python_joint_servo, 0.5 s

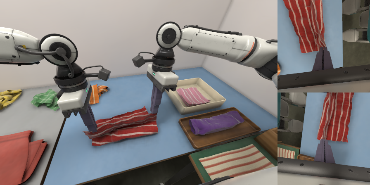R joints 100 43 -87 108 112 -95 -24, 381 -148 117, -18 12 -98, 98 2 -18, 2. L joints 124 24 -117 105 -52 77 -23, 368 88 107, -18 0 -98, -98 -1 18, 2. Torso joints 223. Base. Head -15 42. Camera 151 -22 439, 72 -19 -67, -26 -97 0
right.servo_j([1.740, 0.757, -1.512, 1.882, 1.957, -1.666, -0.412])
right.gripper.move(0.002)
left.servo_j([2.159, 0.423, -2.035, 1.834, -0.912, 1.344, -0.401])
left.gripper.move(0.002)
torso.move(0.223)
base.move(0.000, 0.000, 0.000)
head.move(-0.263, 0.732)

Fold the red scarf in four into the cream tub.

right.servo_j([1.807, 0.866, -1.454, 2.222, 1.912, -1.607, -0.186])
right.gripper.move(0.000)
left.servo_j([2.311, 0.463, -2.006, 2.190, -1.021, 1.184, -0.101])
left.gripper.move(0.000)
head.move(-0.264, 0.732)
